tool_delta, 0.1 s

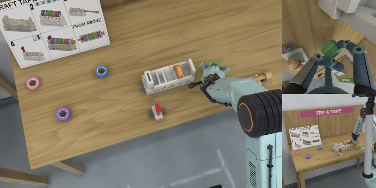R 318 1135 517, 22 75 62, 11 -65 75, 51, tips 0 28 103, 33 15 148, -34 15 148. Base. Camera 1189, 1 94 34, 100 -1 0

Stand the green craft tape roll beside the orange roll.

R502513482501495483485t500500500i487497497m512498498
